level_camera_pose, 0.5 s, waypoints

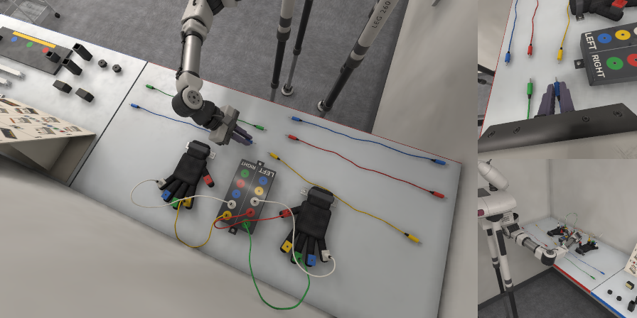R -22 649 261, 68 70 -22, -31 1 -95, 11. Base. Camera 1534, -7 95 29, 100 7 0
R494662315568570478469501405011 B500500500

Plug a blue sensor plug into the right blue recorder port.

R494646310547588496489501401000
